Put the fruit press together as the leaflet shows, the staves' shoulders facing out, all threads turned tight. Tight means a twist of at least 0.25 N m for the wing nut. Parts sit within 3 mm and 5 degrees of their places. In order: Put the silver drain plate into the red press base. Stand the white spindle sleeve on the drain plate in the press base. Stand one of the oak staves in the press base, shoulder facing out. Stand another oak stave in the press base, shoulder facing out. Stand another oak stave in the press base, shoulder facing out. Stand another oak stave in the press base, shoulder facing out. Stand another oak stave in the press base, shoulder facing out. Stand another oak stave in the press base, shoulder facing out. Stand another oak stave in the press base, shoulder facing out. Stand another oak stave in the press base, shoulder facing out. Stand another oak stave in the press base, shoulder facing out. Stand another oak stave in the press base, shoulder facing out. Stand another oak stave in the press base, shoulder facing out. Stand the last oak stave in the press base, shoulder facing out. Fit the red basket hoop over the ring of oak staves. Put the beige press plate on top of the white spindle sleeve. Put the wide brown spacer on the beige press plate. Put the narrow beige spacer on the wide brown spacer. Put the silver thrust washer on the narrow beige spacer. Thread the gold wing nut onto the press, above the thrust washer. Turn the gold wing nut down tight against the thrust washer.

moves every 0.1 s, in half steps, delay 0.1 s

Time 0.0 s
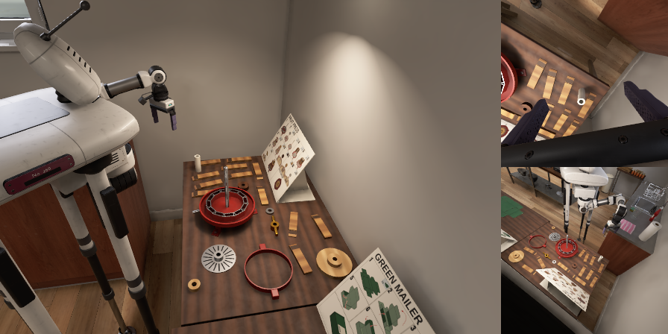C535 R405662561500600500418500557110e329624517

hold
R500494500
R500480500e500482500
R500464500e500464500
R500454500e500452500
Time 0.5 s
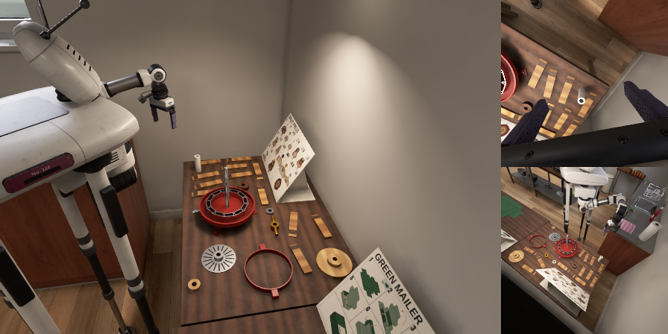C535 R405659561500600500418500558110e329623517

R500456500e500454500
R500466500e498462499
R500484500
hold
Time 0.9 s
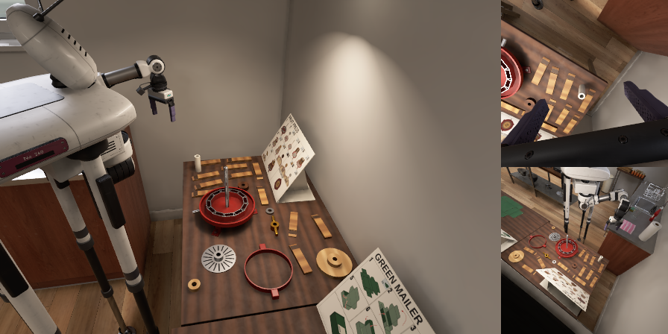C535 R405651561500600501418500557110e329614517

R500500500
hold
hold
E501499
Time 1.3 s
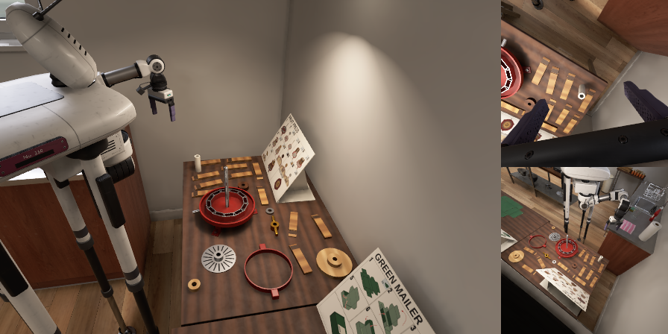C535 R405651561500600500418500557110e329613517

E510489
E523475
E531467
E526473
hold
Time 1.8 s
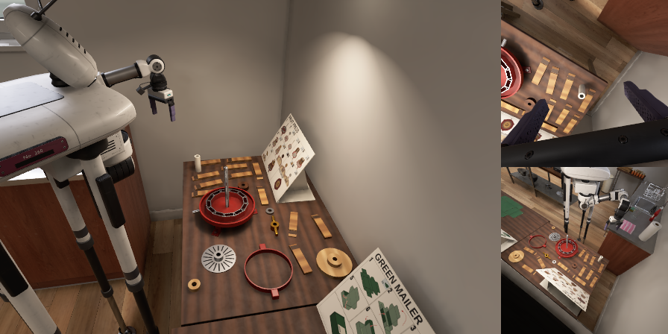C535 R405651561500600500418500557110e329613517

hold
hold
hold
hold
hold
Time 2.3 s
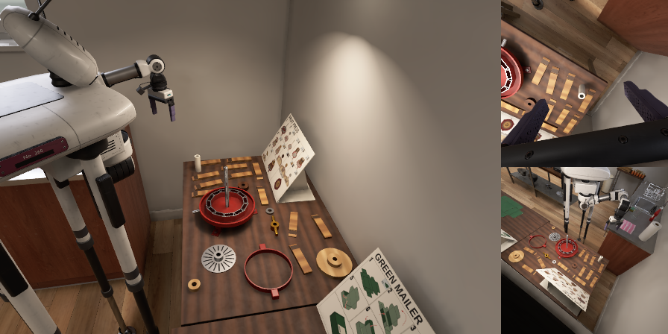C535 R405651561500600500418500557110e329613517

R507508488497492501460
R515518472491480504460
R529534447485464510460
R541546426482450515500
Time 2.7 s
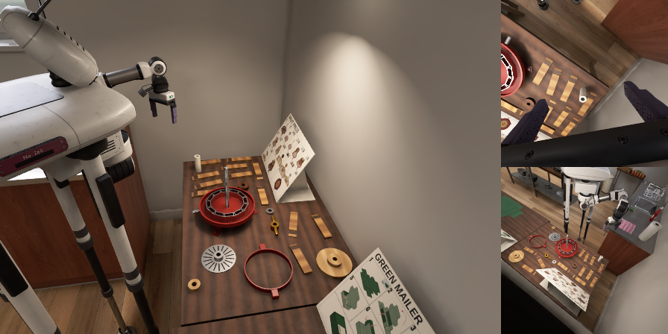C535 R407654558498600496413500550110e330613517

R550554406485440524500e539486528
R551556396489436533460e554498543
R553558392499436538465e570504555
R553558392507440541500e582508559
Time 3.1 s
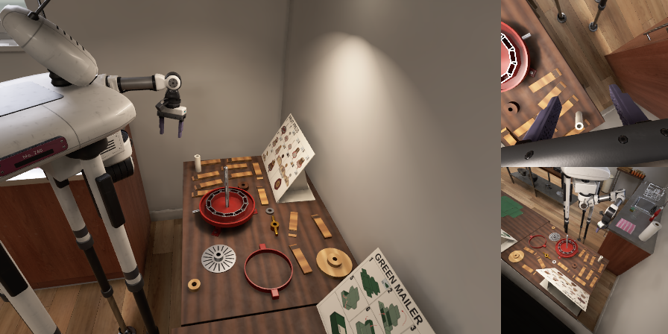C535 R417665538484597484402485510070e338610523

R555554393516444541500e600504560
R554554395524448539500e618502556
R554552395533452536500e636504552
R554552395537456532500e651508545
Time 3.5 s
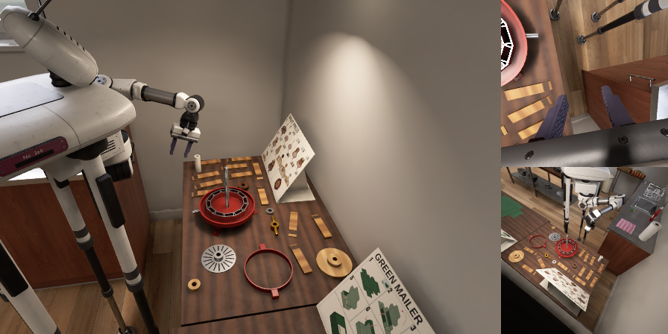C535 R428677517462592487413460470050e358610535

R556552394541460525500e663518535
R558550395542464519500e676512513
R560550396542468514500e682524498
R560550396542472512500e684526478
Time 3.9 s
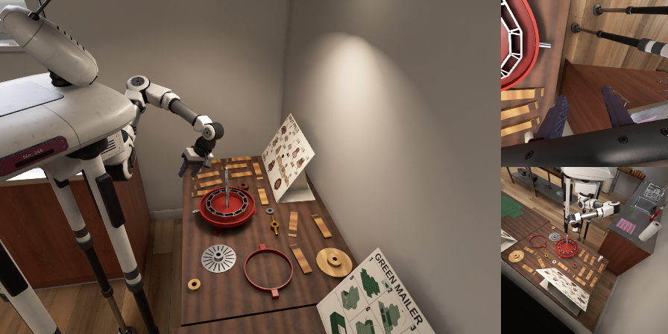C535 R440687495448586501434460437050e392613542

R562550392539474508500e685524451
R562550392539478503500
R562552392536482501500
R561552394530484499500
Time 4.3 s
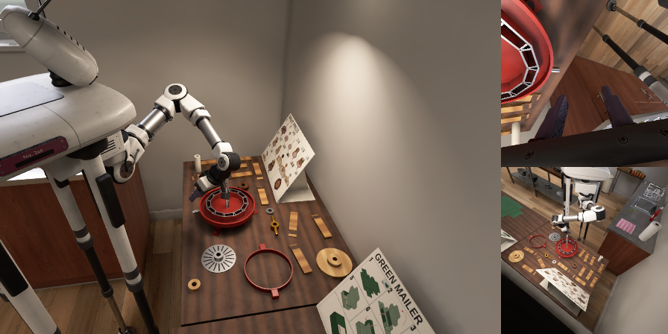C535 R452698473442580515448478418050e430617532

R563554395527488497500
R563556395523490496500
R562560397518492496500
R557564406514494496500
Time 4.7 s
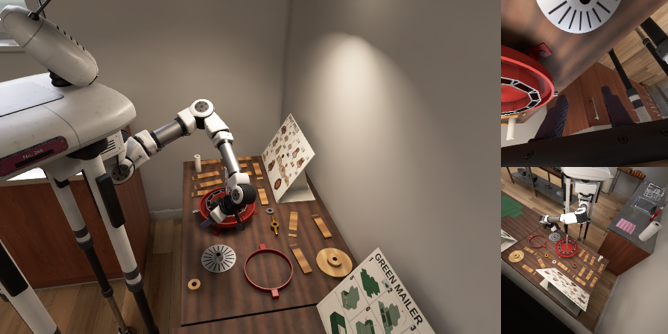C535 R465709452441577525455494411050e458624511

R544564428507496495500
R532560451504498497500
R517550477
R507540492
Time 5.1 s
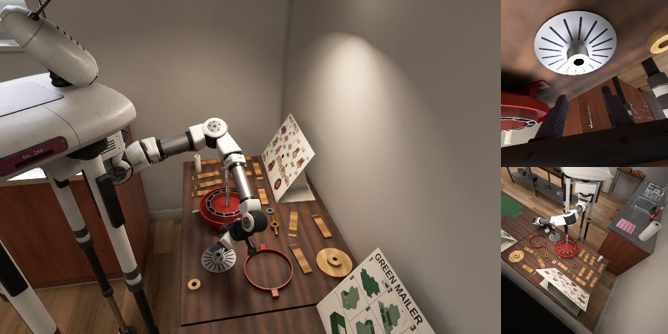C535 R473722438441576528457501409050e470635494

R502522501
R500508500
hold
R500500500
hold
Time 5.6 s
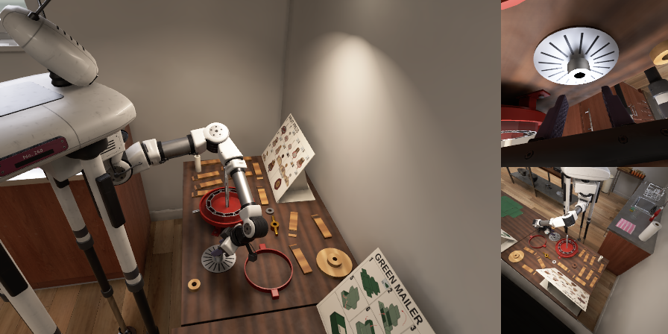C535 R474726438442576528457500410050e472639492

R502500501500508500500
R504502502500516500500
R504520502
R502538501
R500548500
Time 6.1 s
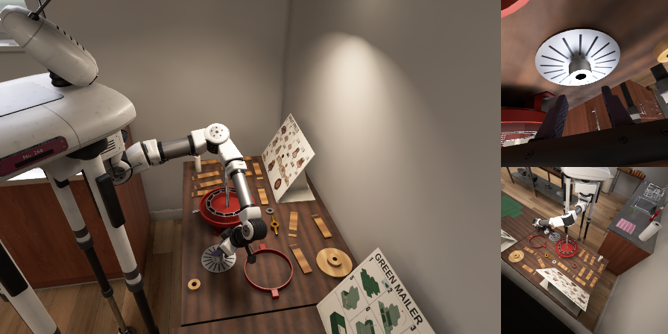C535 R474727438444576532451500413050e472639491

R500544500
R500530500
R500518500499502497460
R500508500499502497460
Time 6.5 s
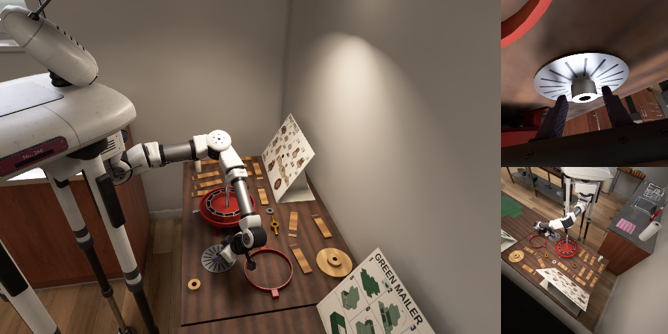C535 R474736438444576532451500413050e473645489

R500504500500500500460
hold
R500500500500500500460
R500500500500500500465
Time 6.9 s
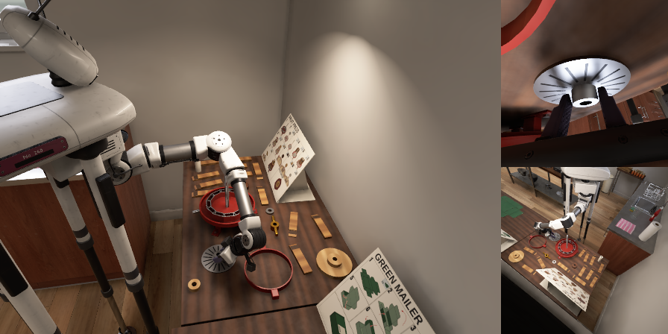C535 R474737438444577532451500413035e473645489

hold
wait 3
R500476500
R500450500500498500500
R499428502499488497500
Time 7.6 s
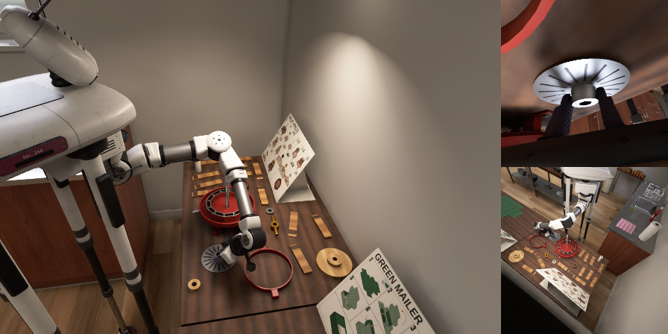C535 R474736438444577532451500413035e473645489

R496418507499472497500
R493404517498446495500
R489392528499424493500
R487384541499410493500
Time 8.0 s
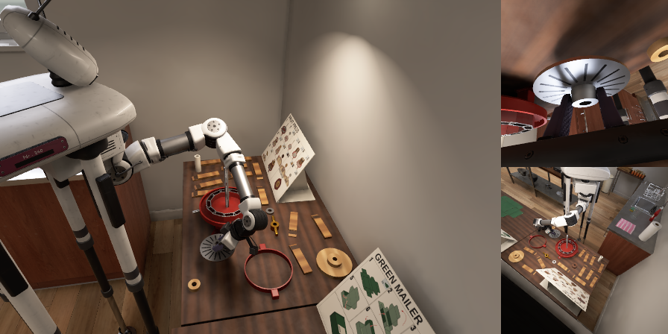C535 R474720440442579520469501405035e468634499

R487380548497408496500e380428621
R491378557496410498500e368458619
R495380563497414501500e361486611
R495384571499422502500e361502595
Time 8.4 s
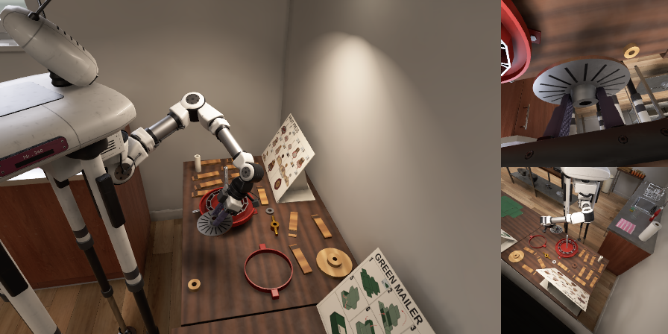C535 R471696449445581481532499405035e445620523

R497388576498428504500e362494572
R502392583496434503500e372500555
R505398590495438504500e381492537
R510410602495444504500e393486523
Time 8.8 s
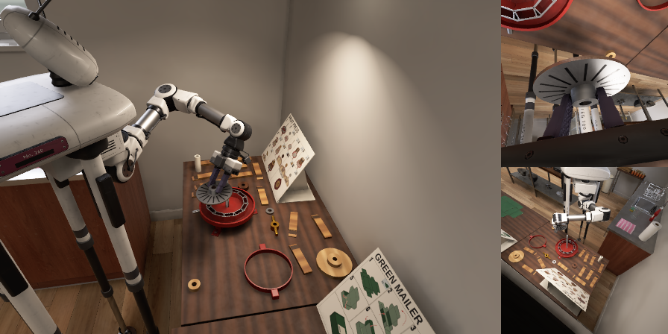C535 R471673465463581454576498435035e417619539

R518426608495448504500e412480511
R525456608496456503500
R531486597496464503500
R529522576496474503500
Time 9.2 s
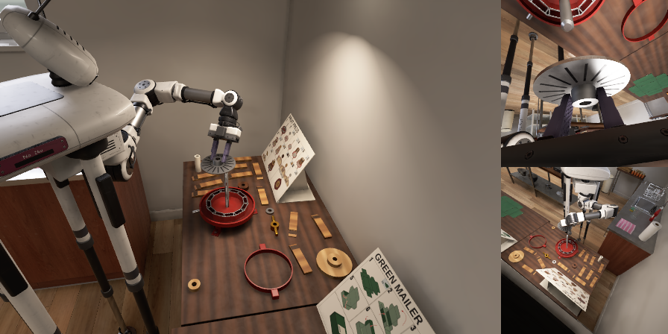C535 R474658486481578441595499467035e398617543

R527546551498480504500
R516552525499488502500
R507542508
R502522501
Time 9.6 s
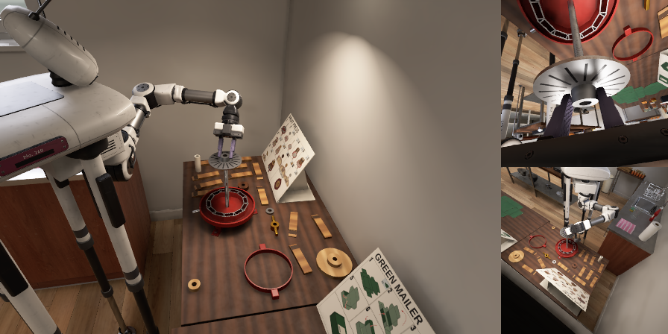C535 R479665498489577437598500482035e396621544

hold
hold
R498498499
hold
R500504500
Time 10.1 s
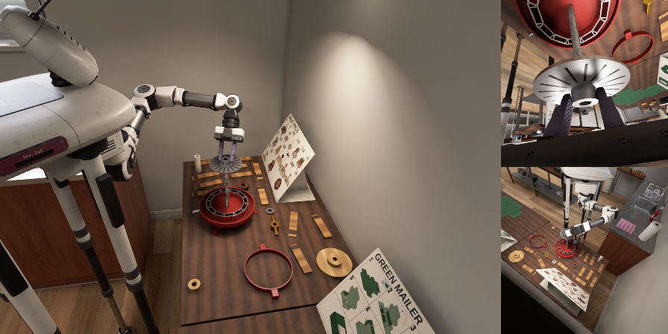C535 R479668498489577437598500483035e396622545

R500510500
R500518500
R500524500
R500542500
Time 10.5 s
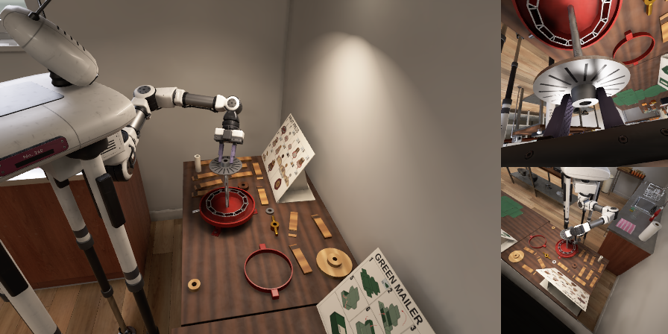C535 R479670498489577437598500482035e396623545

R500560500
R500578500
R500586500
R499592502
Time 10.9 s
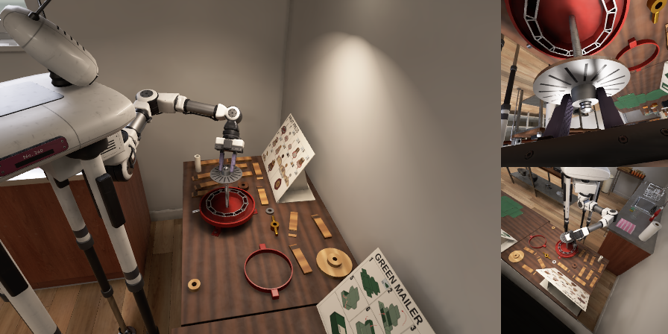C535 R479683498489577437598500482035e396629546

R499594502
R499594502
R502594501
R500588500
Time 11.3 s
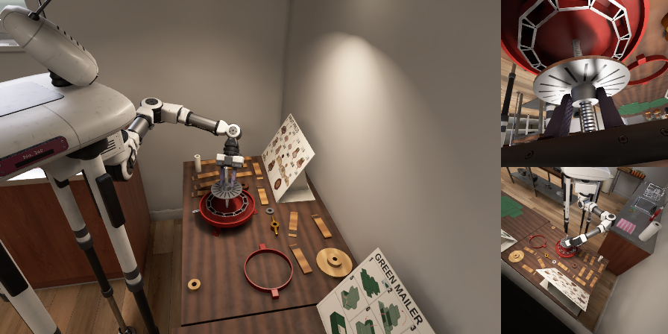C535 R479702498489577437598500482035e398639548

R500580500
R499560502
R499540502
R500528500
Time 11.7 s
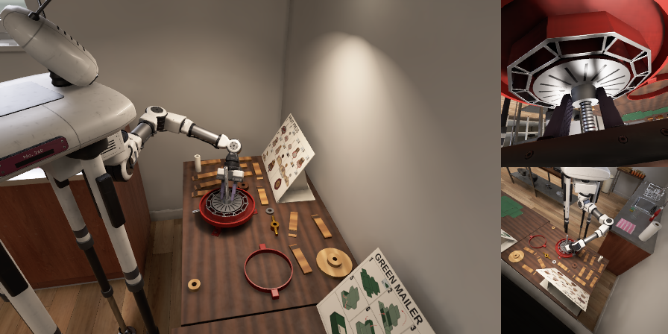C535 R479719498489577437598500482035e400647548

R500524500
R500514500
hold
hold
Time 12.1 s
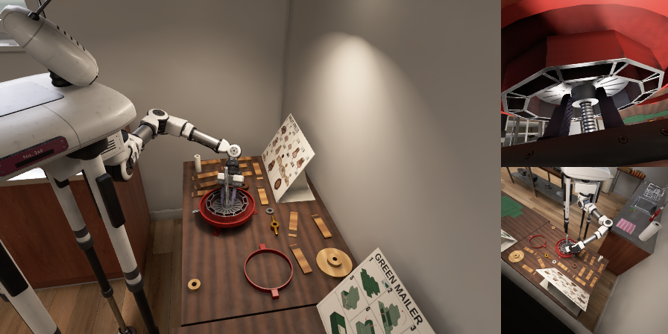C535 R479725498489577437598500482035e401650548

R500502500500498500511
hold
hold
hold
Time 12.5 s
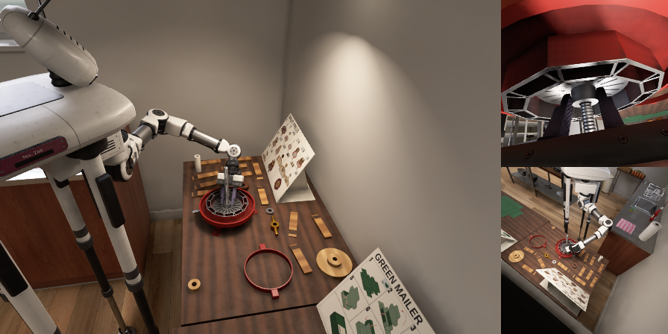C535 R479725498489577437599500483035e401650548

hold
hold
R501488503
R502468508
R501446514
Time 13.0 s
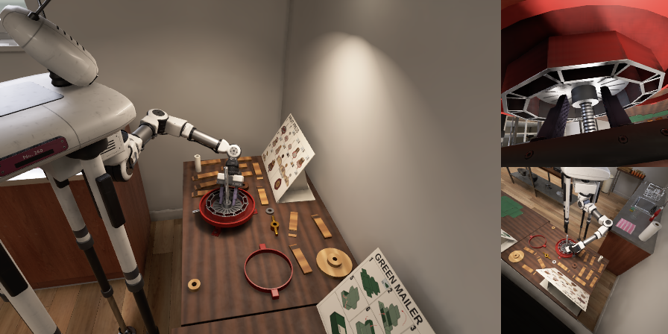C535 R479724498489577437599500483046e401650548

R501434519
R505430521
R504430523
R504430523
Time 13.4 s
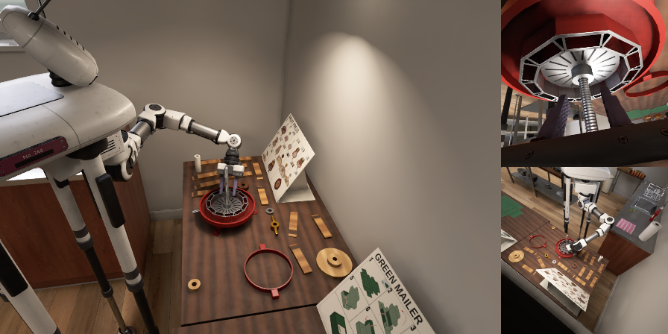C535 R479712502489577437599500483046e399643548

R504428523
R504428523
R504430523
R499434531500494500500
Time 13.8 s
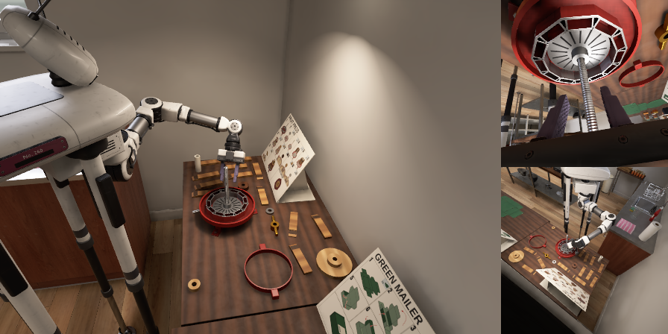C535 R480697506490577437599500483046e398636547

R489442544500482500500
R473452565500468500500
R456466588500456500500
R441482602500452500500
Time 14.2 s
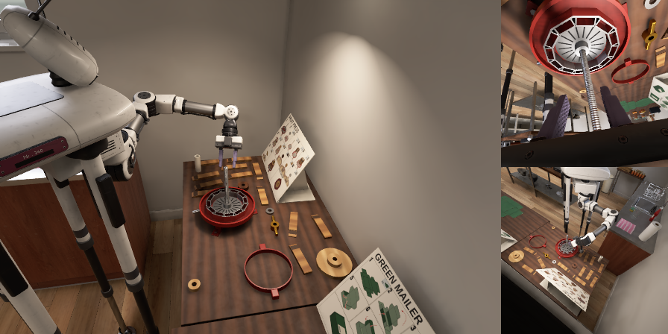C535 R478685515497577437600500495046e390630547

R433494609500452500500e392504488
R428504609500454500500e401508484
R426514610497456501500
R427522608497460501500
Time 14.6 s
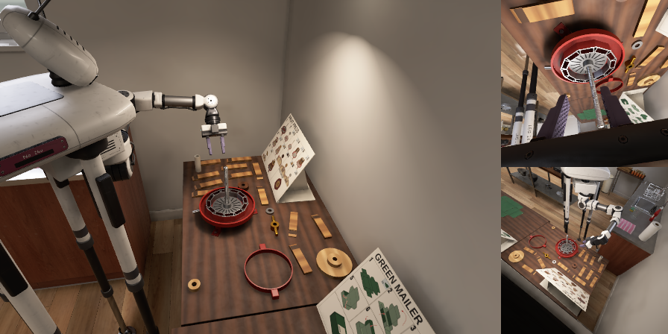C535 R465683537519577439596500529046e368629544

R428526609498464499500
R429532607498466499500
R428540606498470499500
R431550604498472499500
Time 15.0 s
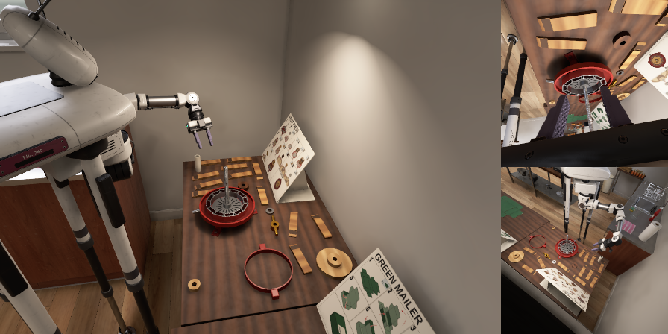C535 R449688559535576445584500554046e355633541

R437558598499476497500
R448566581501480498500
R465568559500486500500
R482562533500492500500
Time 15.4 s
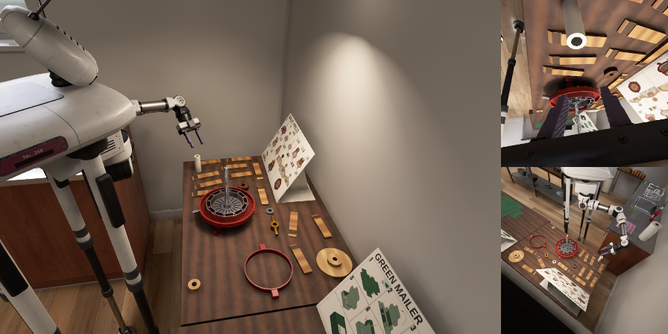C535 R436699579545575451574499568046e351641540

R495550513500496500500
R498532504
R500514500
hold
